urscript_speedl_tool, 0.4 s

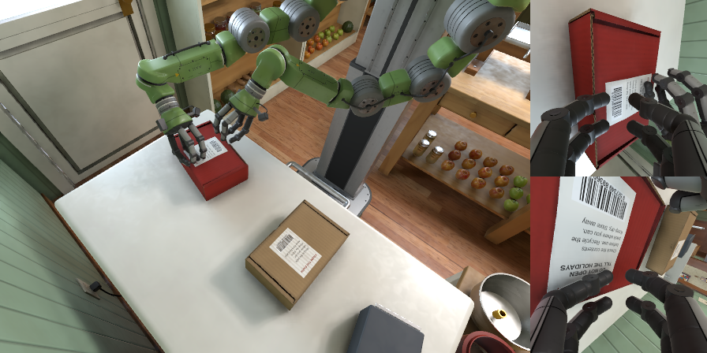R -176 634 519, 45 63 -63, 63 -73 -28, 13, tips 19 -13 145, 18 16 147, -18 16 146, -18 -16 147. L -92 620 605, -54 75 -39, -60 -67 -44, 20, tips 19 18 147, 18 -18 147, -18 -19 147, -18 18 146. Base. Camera 1623, 4 81 59, 100 -5 0

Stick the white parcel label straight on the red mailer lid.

speedl(in_tool([0.000, 0.000, 0.000, 0.00, 0.00, 0.00]), a=5) # right
rq_move(158) # right
set_thumb([0.000, 0.000, 0.000]) # right
set_index([0.000, 0.000, 0.000]) # right
set_middle([0.000, 0.000, 0.000]) # right
set_ring([0.000, 0.000, 0.000]) # right
speedl(in_tool([-0.026, 0.018, 0.065, -0.01, -0.01, 0.02]), a=5) # left
rq_move(214) # left
set_thumb([0.000, 0.000, 0.000]) # left
set_index([0.000, 0.000, 0.000]) # left
set_middle([0.000, 0.000, 0.000]) # left
set_ring([0.000, 0.000, 0.000]) # left
set_base([0.000, 0.000, 0.000])
